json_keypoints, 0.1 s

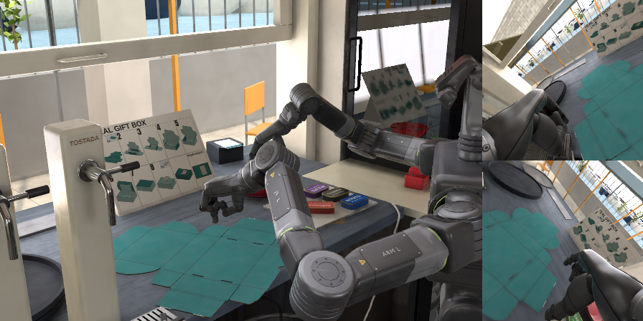R 518 -200 210, -2 0 -100, 100 9 -2, 63, tips 15 -7 124, 16 100 125, 6 44 74, -10 40 66, -22 39 60. L 524 200 211, 27 -3 -96, -96 10 -27, 0, tips 22 -44 80, 17 -49 125, 6 -44 75, -10 -40 67, -23 -39 60. Base. Camera 84 1285 729, 31 -90 -31, -95 -32 -2
{"right": {"points": [520.2, -199.6, 329.5, 476.7, -203.4, 210.2, 559.7, -196.2, 208.8], "thumb": [15.2, -6.7, 124.1], "index": [15.6, 99.7, 125.0], "middle": [5.9, 43.6, 74.2], "ring": [-10.0, 40.4, 65.7], "little": [-21.5, 39.0, 59.8]}, "left": {"points": [491.7, 203.7, 326.3, 514.7, 201.4, 208.2, 533.8, 199.5, 213.6], "thumb": [21.8, -44.3, 80.4], "index": [17.0, -49.1, 124.5], "middle": [5.9, -43.5, 74.7], "ring": [-10.1, -40.2, 66.5], "little": [-22.5, -38.6, 59.7]}, "base": [0.0, 0.0, 0.000]}

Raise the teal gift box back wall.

{"right": {"points": [556.6, -199.0, 291.0, 514.8, -200.3, 173.3, 583.5, -198.0, 169.1], "thumb": [15.2, 4.3, 124.1], "index": [14.6, 86.7, 121.0], "middle": [5.9, 43.5, 74.1], "ring": [-10.0, 40.5, 65.7], "little": [-21.3, 39.0, 59.6]}, "left": {"points": [535.5, 203.3, 293.0, 558.4, 201.3, 174.7, 577.5, 199.5, 180.2], "thumb": [21.5, -43.9, 80.2], "index": [17.0, -48.1, 124.5], "middle": [5.7, -43.8, 74.6], "ring": [-10.2, -40.3, 65.7], "little": [-22.3, -38.3, 59.4]}, "base": [-0.1, 0.0, 0.000]}
